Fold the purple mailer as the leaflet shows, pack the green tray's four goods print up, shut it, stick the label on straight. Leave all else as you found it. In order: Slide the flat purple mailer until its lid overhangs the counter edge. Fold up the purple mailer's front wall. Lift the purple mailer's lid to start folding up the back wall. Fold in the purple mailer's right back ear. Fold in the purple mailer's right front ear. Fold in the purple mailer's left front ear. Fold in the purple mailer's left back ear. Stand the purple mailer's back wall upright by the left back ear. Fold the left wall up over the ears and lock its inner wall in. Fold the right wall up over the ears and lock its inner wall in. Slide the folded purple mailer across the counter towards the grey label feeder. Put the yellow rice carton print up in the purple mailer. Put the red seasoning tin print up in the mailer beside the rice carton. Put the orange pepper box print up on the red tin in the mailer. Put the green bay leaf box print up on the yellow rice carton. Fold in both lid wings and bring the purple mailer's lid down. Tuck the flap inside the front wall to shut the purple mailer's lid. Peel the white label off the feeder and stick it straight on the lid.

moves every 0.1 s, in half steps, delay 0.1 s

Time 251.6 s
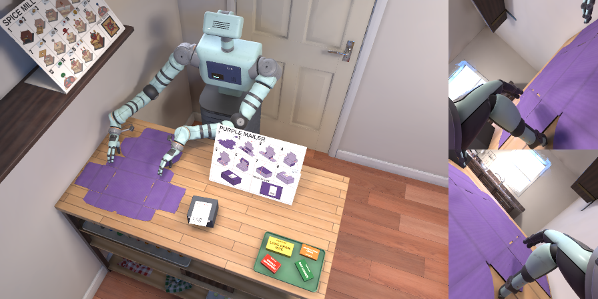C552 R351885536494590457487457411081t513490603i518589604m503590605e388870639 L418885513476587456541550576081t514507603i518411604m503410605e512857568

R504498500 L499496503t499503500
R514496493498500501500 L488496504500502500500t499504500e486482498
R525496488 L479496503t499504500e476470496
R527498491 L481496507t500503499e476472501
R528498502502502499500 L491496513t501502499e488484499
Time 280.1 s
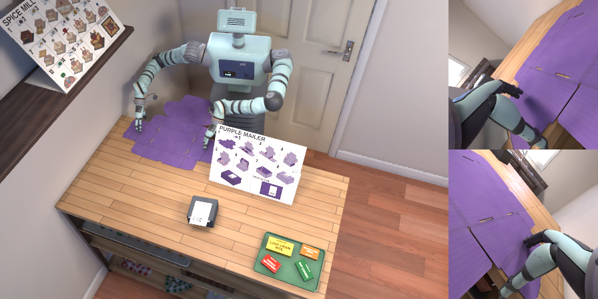C552 R377890595499600495480494402081t513489603i518589604m503589605e397856692 L473887558496600494552507585081t512511603i517410604m503410605e551813558

L501510502
hold
hold
R499496494 L500498496
R497496484 L496498487
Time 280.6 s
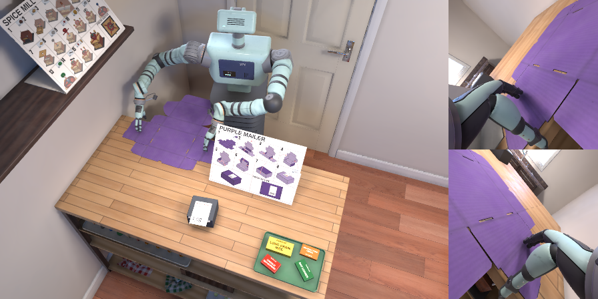C552 R377890595499600495480494402081t513489603i518589604m503589605e397856692 L473889558497600494552507585081t512511603i517410604m503410605e551816558

R492498475498498501500 L492498479
R490498471 L490498476
R489496468 L490496471500498500500
R488496466500498500500 L490496471
R489498472t500504502 L493498477
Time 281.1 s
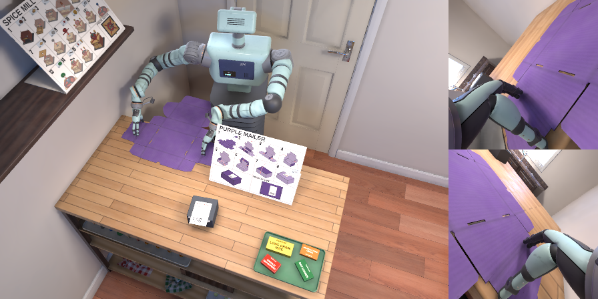C552 R374889587499600494481494402081t513487602i518589604m503589605e393856685 L470889551497600495551506586081t512511603i517410604m503410605e550817558

R492498479 L494498483
R497496490t500504502 L498496492
Rt500504501
Rt500504501
Rt500504501
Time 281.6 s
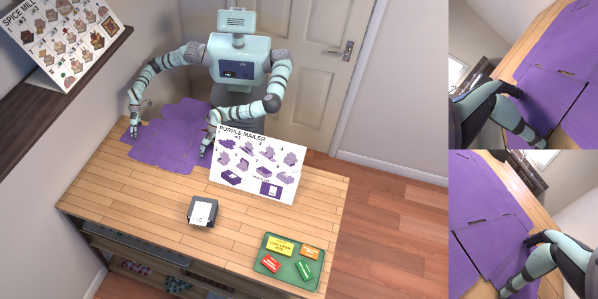C552 R372889583499600495482494402081t513488603i518589604m503589605e391856680 L468889547497600495551506586081t512511603i517410604m503410605e550817558

R503494501t500504501 L501492502
R504474496e495496494 L500468504
R507454488500502500500e486486485 L496444515500506500500e500458500
R519460462500506500500t500499500 L484454548500522500500e490464503
R531476436502510499500t500497500 L472478583502536499500
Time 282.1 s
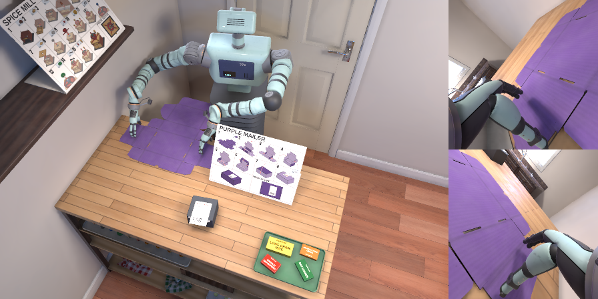C552 R373885582499600495481494402081t513492604i518589604m503589605e389854678 L468883549497600495552506585081t512511603i517410604m503410605e550812558

R534488425502512499500 L466492597502542499500
R535494422502512499500 L462496599500546500500
R535496422502512499500 L463500601502546499500
R537494421502512499500e507514410 L463500601502546499500
R537494421502512499500e515518408 L465498600502544499500
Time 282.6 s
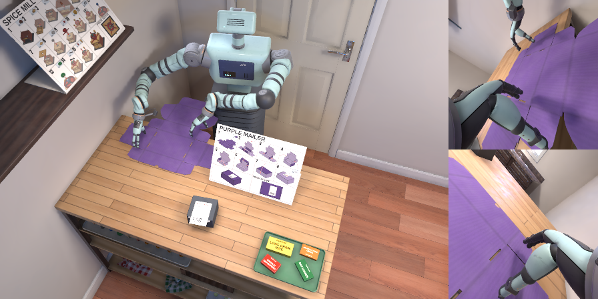C552 R382882559499600498469498405081t513490603i518589604m503589605e385853657 L456881577497600497584505554081t512511603i517410604m503410605e542812561

R537494421502512499500e519514408 L465498600502544499500
R537496421502512499500e526512407 L463500601502546499500
R533496428502510499500 L466498593503542501500
R522494458500506500500 L482496558503526501500
R510494488 L496498520
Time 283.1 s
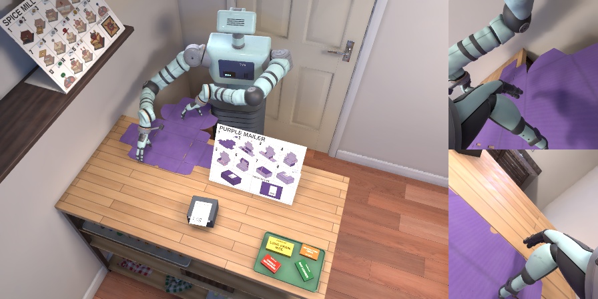C552 R391882539501600501460501409081t513490603i518589604m503589605e391856632 L447882602497600499598503519081t512511603i517410604m503410605e529813567

hold
hold
hold
hold
R501498502 L502496499
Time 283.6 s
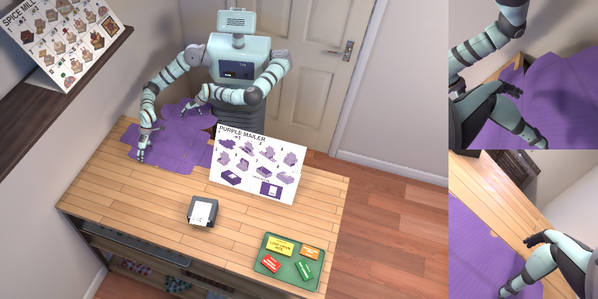C552 R392882538500600500459500409081t513490603i518589604m503589605e392857630 L446882604497600500599503515081t512511603i517410604m503410605e529813567

L501496497
hold
R501496502
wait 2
Rt504502501i500502499m500501500
Rt527518502i501508497m500507499
